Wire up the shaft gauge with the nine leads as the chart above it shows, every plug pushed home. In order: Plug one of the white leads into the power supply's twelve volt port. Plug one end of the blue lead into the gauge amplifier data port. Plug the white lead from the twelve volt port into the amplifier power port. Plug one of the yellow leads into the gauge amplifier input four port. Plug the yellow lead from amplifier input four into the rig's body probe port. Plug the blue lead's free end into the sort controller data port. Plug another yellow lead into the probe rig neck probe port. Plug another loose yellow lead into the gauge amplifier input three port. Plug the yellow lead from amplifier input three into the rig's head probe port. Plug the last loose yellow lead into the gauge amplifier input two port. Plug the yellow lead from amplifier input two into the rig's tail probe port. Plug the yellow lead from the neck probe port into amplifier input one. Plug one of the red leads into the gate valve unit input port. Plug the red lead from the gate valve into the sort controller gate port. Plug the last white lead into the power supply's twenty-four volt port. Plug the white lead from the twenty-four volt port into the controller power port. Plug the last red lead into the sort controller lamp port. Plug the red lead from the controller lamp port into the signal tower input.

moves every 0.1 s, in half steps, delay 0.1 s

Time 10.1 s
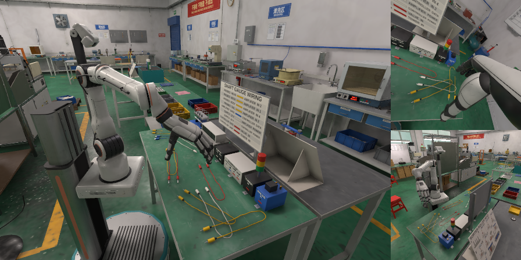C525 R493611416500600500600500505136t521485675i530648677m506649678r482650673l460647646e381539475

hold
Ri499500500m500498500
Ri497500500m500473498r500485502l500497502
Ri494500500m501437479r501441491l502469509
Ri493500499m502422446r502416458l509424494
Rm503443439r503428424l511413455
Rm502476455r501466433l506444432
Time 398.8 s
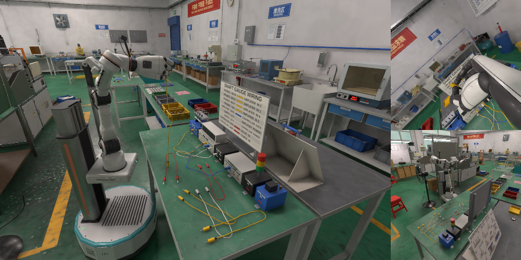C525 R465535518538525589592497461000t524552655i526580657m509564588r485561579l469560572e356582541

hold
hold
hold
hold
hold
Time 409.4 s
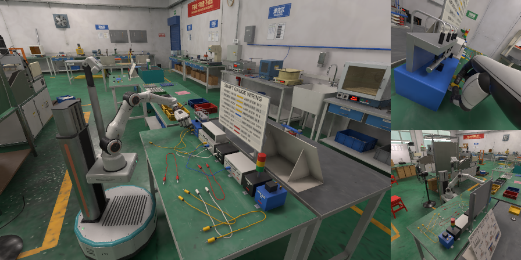C525 R488678628535592484538470412000t524553654i526580657m509564588r485561579l469560572e385599589

R509498504
R509500504
R512500505
R514498506
R513498504
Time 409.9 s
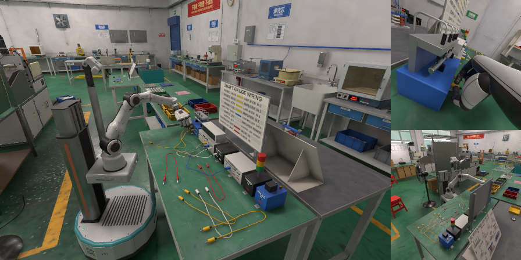C525 R490678629535592484538470412000t523553654i526580657m509564588r485561579l469560572e386600590

R509498504
hold
hold
R500498500
R496498496500500500500t503510495i502489494
Rt501504498i501496498
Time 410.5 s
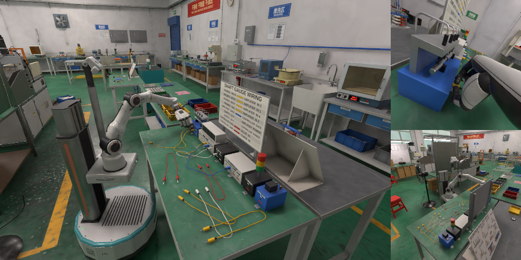C525 R490678628535592484538470412000t523553654i526580657m509564588r485561579l469560572e386600590

R496500497t499500500i500501500
Rt499499500i500502500
Rt499498500i499502500
Rt499497500i499502500
Rt500494500i499506500m500499503r500499502l500499502
Rt501493500i499508499m500499508
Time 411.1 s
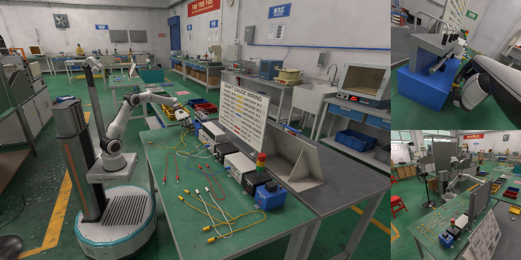C525 R490678628535592484538470412002t522550654i525583657m509564589r485561579l469560572e386600589

Rt502495500i499506499m500499508r500497508l501498506
Rt502498500i500502500m500500509r500498505l502497508
R497492499i500499500m499500508r500498509l501498505
R486476498500498500500m499499507r500499507l500500502
R476454492500494500500m500499505r500499506l500500502
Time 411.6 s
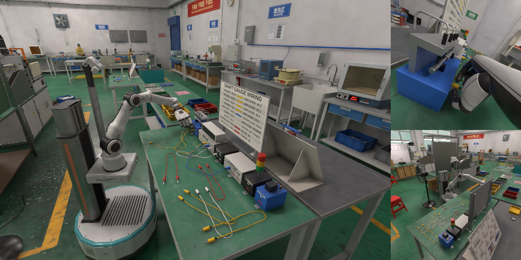C525 R490678628535592484538470412010t524545654i525590657m509563600r486558587l469556580e386600589

R478428473503482501500r500500503
R487412453504472503500l501500502
R495412431505468502500r500500501l501500502
R500428415505466502500
R503452403504464503500
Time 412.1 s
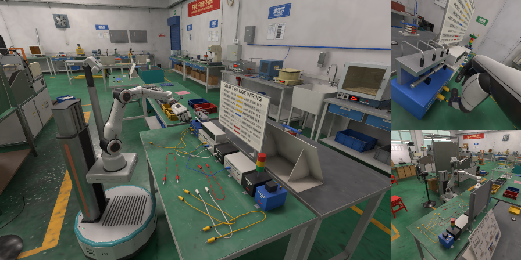C525 R486658618536593494557473422010t524545654i525589657m509562605r486557594l469556583e369585566

R503470394503466501500l501499501
R501486390503466501500
R502494387504466503500
R503498386504466503500l500500501
R503498386504466503500
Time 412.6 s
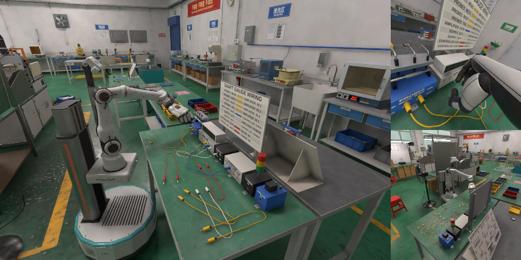C525 R487653590532594509581478445010t524545654i525589657m509562605r486557594l470555584e347582545

R502498405503472501500
R503498425502480499500
R504498433500482500500
R503498438500482500500
R503498443501484502500
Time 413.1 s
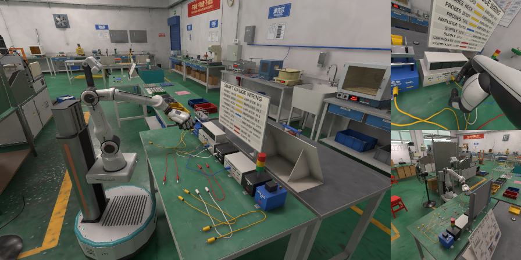C525 R487653568527594519592480466010t524545654i525589657m509562605r486557594l469555585e337583545

R503498445501486502500
R504498446500484500500
R503498445500484500500
R503498443499484503500
R502500441499482503500
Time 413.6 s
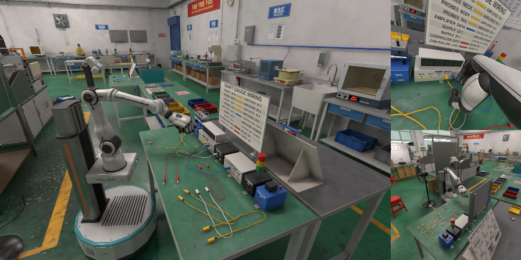C525 R488652554522595524596482480010t524545654i525589657m509562605r486557594l469555585e339582549

R503500440501480502500
R504500433501478502500
R505498417499474503500
R504498406500470504500
R507500398500466504500
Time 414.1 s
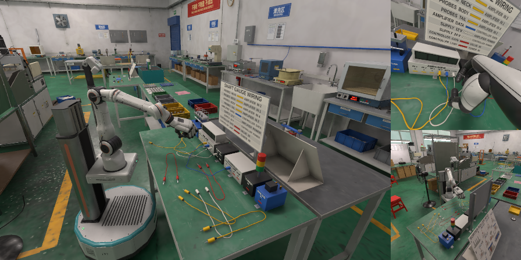C525 R488652535514595528599485502010t524545654i525589657m509562605r486557594l469555585e353581546

R507502394500466504500
R505502390501466506500
R505502390501464506500
R507506394499464507500
R507518398499466507500
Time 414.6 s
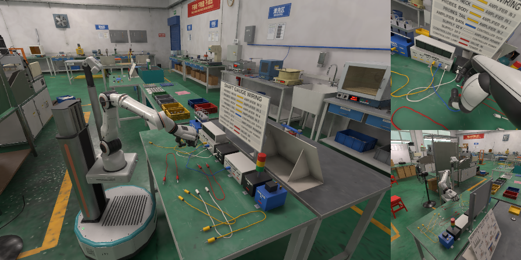C525 R490652506501595531593488534010t524545654i525589657m509562605r486557594l469555585e378588528

R507538402496464506500
R505554417496466506500
R503560440498472505500
R501556462498478505500
R500544478498484505500
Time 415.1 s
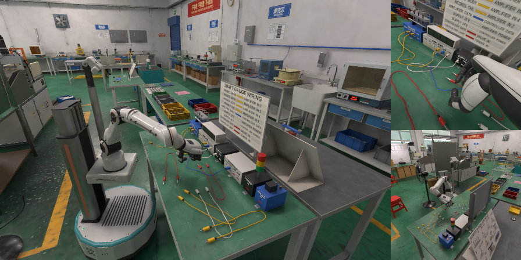C525 R490664483489595528580491560010t524545654i525589657m509562605r486557594l469555585e397605508

R500528487499492503500
R499512494498496501500
hold
hold
hold
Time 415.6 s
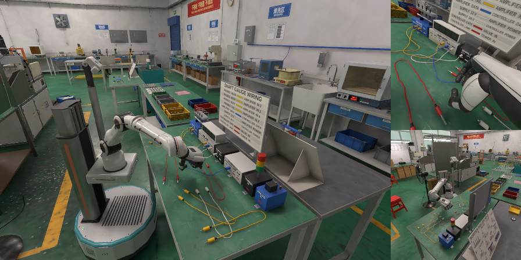C525 R490669480486595527576493565010t524545654i525589657m509562605r486557594l469555585e400608506

hold
R498498505
hold
hold
hold
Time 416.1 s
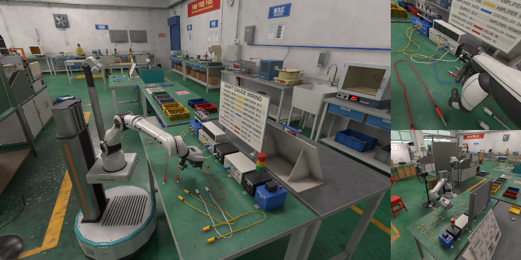C525 R491669481486595527576493565010t524545654i525589657m509562605r486557594l469555585e399608506

B500498500
B499491500
B498478500
B497463500
B496452500
B496445500
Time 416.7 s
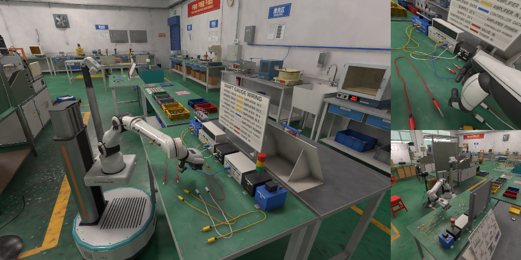C525 R490669469486595526576494565010t524545654i525589657m509562605r486557594l469555585e399608492

B495441500
B495441500
B495443500
B496453500
B497463500
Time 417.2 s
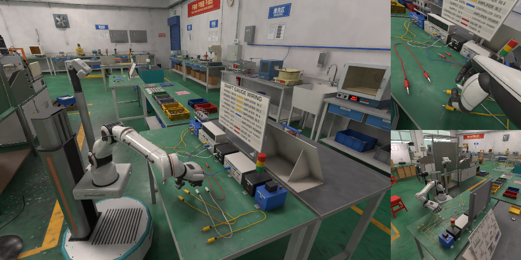C525 R489669437486595527576493565010t524545654i525589657m509562605r486557594l469555585e398608461

B498475500
B500489500
hold
hold
hold
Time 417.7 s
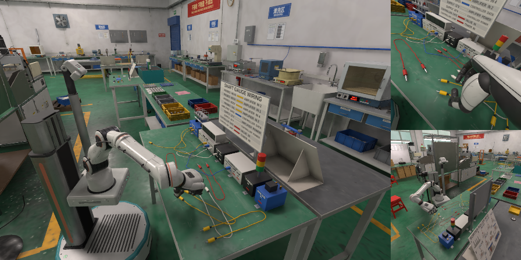C525 R489669429486595527576493565010t524545654i525589657m509562605r486557594l469555585e398608455

hold
R494508505
R487518511
R480530514
R479536515
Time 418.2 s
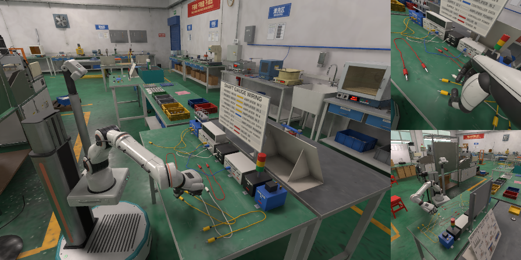C525 R487673430485595527576494565010t524545654i525589657m509562605r486557594l469555585e396606456

R480540514
R483544511500502500500
R490538507
R495530503
R496520502
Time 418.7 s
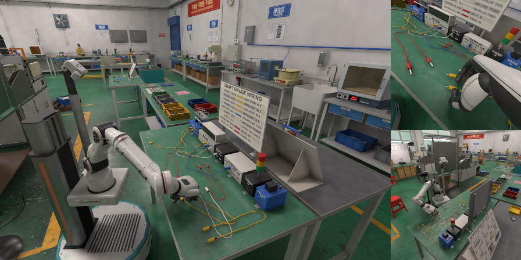C525 R484684433486595527577493564010t524545654i525589657m509562605r486557594l469555585e394604457

R496516502
R498508501
R498504501
hold
hold
R499502503t499501501i500497500
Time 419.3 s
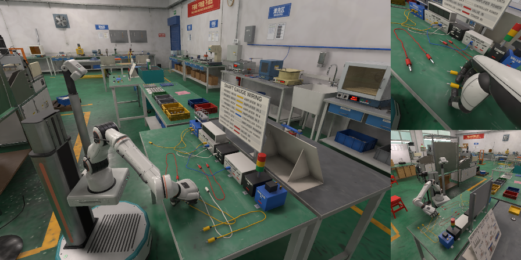C525 R483687433486595527577494564009t525545654i525589657m509562605r486557594l469555585e395604457

Rt500504501i501495500
hold
Ri501495500
Rt499502500i500495500
Rt499502500i500495500
Rt499502501i500495500
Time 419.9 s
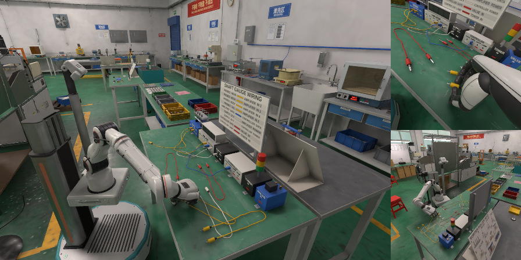C525 R483687433486595527577494564001t525550654i526582657m509562605r486557594l469555585e395604457

Rt499500500i501498499
Rt500504498i501494496m500500497r500501496l501500497
Rt501509495i502490493m500499495r500500496l501501496
R498502501t501511495i502489494r500500496
Rt501512496i502490496m500500495r500500496l501501496
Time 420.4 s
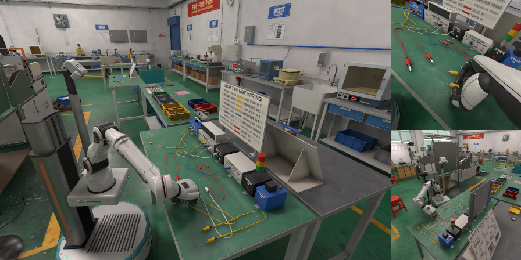C525 R484687433486595527577494564000t525551653i526579655m509562602r486557591l470556582e395604457

Rt501511496m500500495r500500496
Rr500501496l501501497
Rm500500496r500501496l500501497
Rm500500496r500501496l500501497
hold
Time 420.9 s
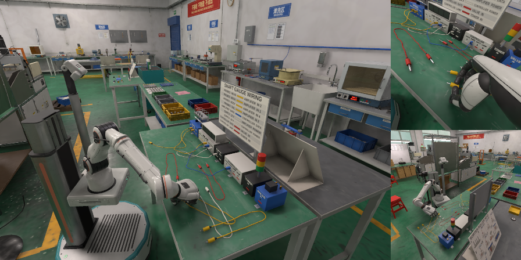C525 R484687433486595527577493564000t525552653i527579656m509561595r486558585l470558577e395604457

R501498502m500501496r500501496l500501497
R507480501502508504500
R515456499505518506500
R525428496506528508500t501510495i501491495m500502498r499502498l500501499
R531414491508536512500t501511495i501490495
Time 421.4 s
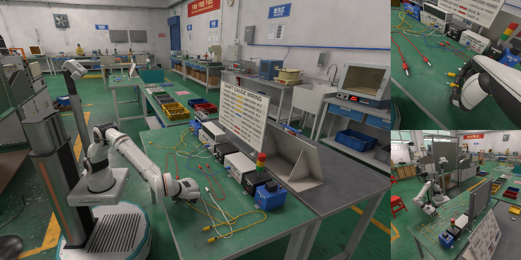C525 R486681433485594531582495557000t525551654i527579656m509563590r486559581l469559573e394604457

R539410485511540508500i502490495r499502499
R542416477513540503500
R542418472513540498500
R543418470515540495500
R542418468517540494500
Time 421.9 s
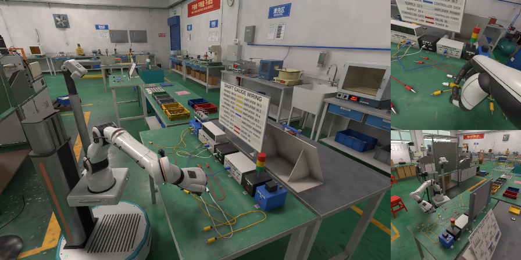C525 R497660429492590544596496526000t525552654i527579656m509564589r485561580l469560573e394604456

R540422469519540493500
R546424475524544495500
R548426480530548496500
R546426484525544492500
R541418488517540489500
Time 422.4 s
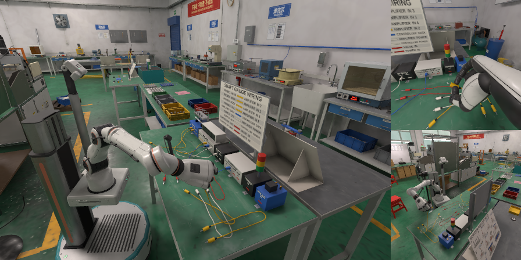C525 R511639422515578561599493486000t525552654i527579656m509564589r485561580l469560573e393605455

R536412491512536487500
R530410492509532487500
R525404492506532486500
R521404494506532486500
R514402497508530485500
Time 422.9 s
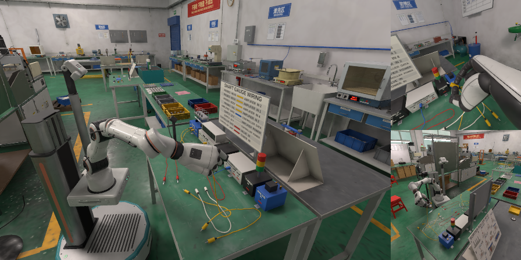C525 R523612418544567560587487452000t525552654i527579656m509564589r485561580l469560573e389599461

R510402497508530485500
R504400504508528485500
R501402511508524485500
R498404514508522485500
R495402516507520483500
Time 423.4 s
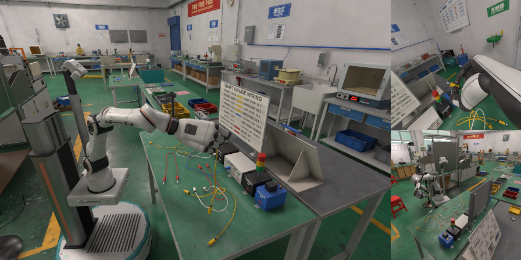C525 R527588418563556553572482433000t525552654i527579656m509564589r485561580l469560573e385594467

R492402520507518483500
R489402519506516481500
R486404521506516481500
R484404521505514479500
R482406522504514480500
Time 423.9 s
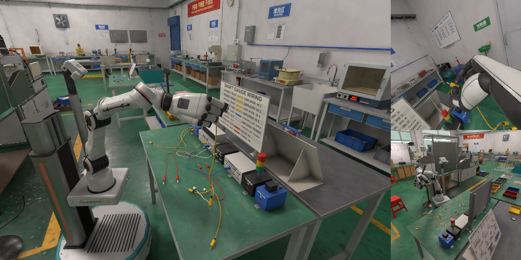C525 R526561422579541545557478421000t525552654i527579656m509564589r485561580l469560573e379589474

R480408523502512481500t502509495i501492496r500501499
R479418524500510482500t502511495i501491496
R480434519502508486500t502511494i501490495
R486448516501506488500t501511495i501490496
R491464513500504491500t501507497i501494498l500500499
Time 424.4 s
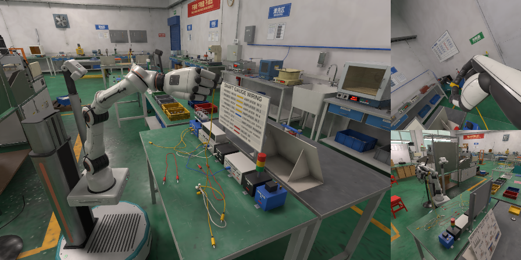C525 R522538427589527537544471415000t526552654i526579656m509564589r486561579l469560572e375587479

R495480507t501506498i501496499
R495492503
Ri501495498
hold
hold
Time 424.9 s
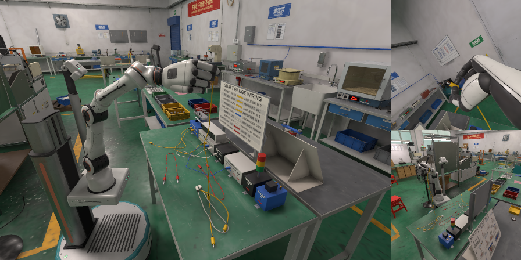C525 R521533429590524536542469414000t526551654i526579657m509564589r486561579l468560572e374586480

hold
hold
R497500499
hold
hold
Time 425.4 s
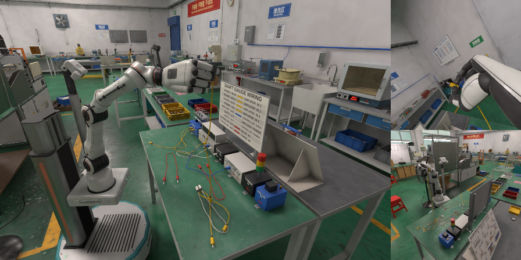C525 R521534428590523536542469414000t526551654i526579657m509564589r486561579l468560572e373586480

hold
hold
hold
hold
hold
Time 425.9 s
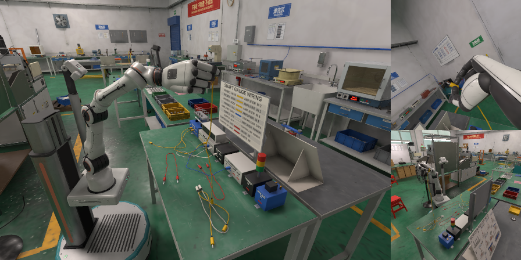C525 R521534428590523536542469414000t526551654i526579657m509564589r486561579l468560572e373586480

hold
hold
hold
hold
hold
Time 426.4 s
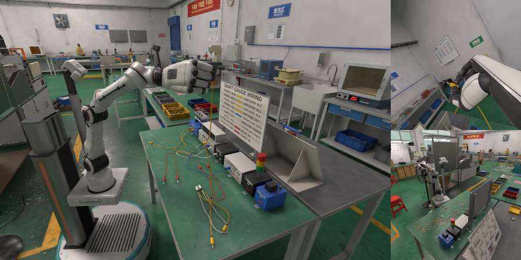C525 R521534428590523536542469414000t526551654i526579657m509564589r486561579l468560572e373586480

hold
R490488507
R480478514501500497500
R472470521501502497500t501507497i501494497l501500501
R471470523502502499500t501506497i501495497
R469466531t501507497i501494497
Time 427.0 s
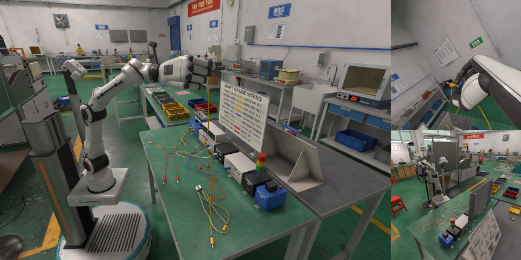C525 R516528432591522535540470414000t526551654i526579657m509564589r486561579l468560572e370585483

R464466540499500498500
R458466550497498499500t501508496i501493497
R456470556497496504500t501506497i501495498l501500500
R454476564501494506500t501507496i501494497
R451484572502492508500t501509496i501493496
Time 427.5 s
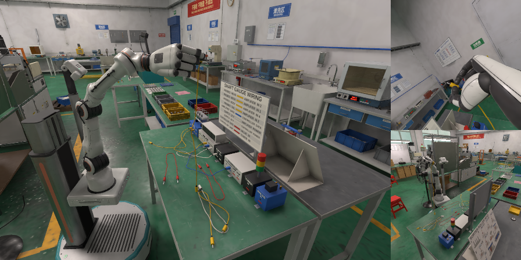C525 R507521444590522536542469415000t526551654i526579657m509564589r486561579l469560572e363583488

R446492581503488510500t501510495i501491495
R446498588506486513500t502511495i502490495
R445506590508484516500t502512494i502489495
R444512598507480519500t502513493i502489494
R449518599507480519500
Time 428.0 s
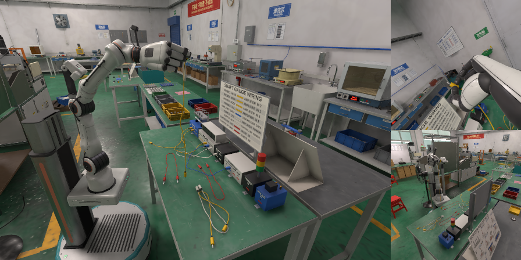C525 R491521471582529549556481419000t526551654i526578657m509564589r486561579l469560572e347581496

R455522603508478521500
R460518607507474519500
R463512608504472518500
R462506606504472516500
R458500604504472513500
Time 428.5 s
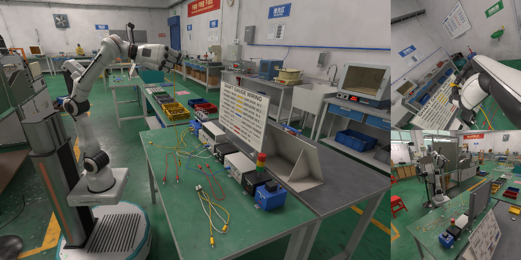C525 R479526502565537567573495432000t526552654i526578657m509564589r486561579l469560572e341582498

R453496602504472512500
R449494604503470510500
R448492602502470508500
R447492600501470506500
R448496602498470505500
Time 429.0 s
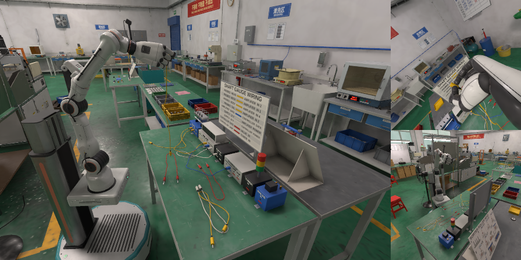C525 R464525531543539581588503452000t526552654i526578657m509564589r486561579l469560572e339582496

R454500604497470504500
R460502607498470501500
R461502609500472500500
R461500609501474497500
R460498607503474496500
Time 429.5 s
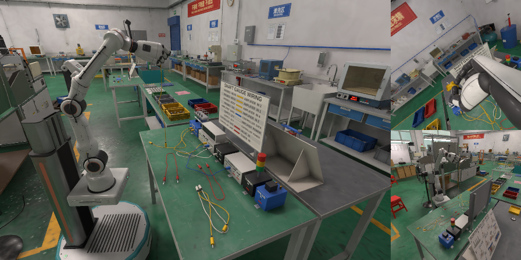C525 R451525561522541588597503475000t526552654i526578657m509564589r486561579l469560572e340582493

R455500607505476497500
R454500608504478496500
R451502607504478494500
R452504609504478491500
R454512608504480489500
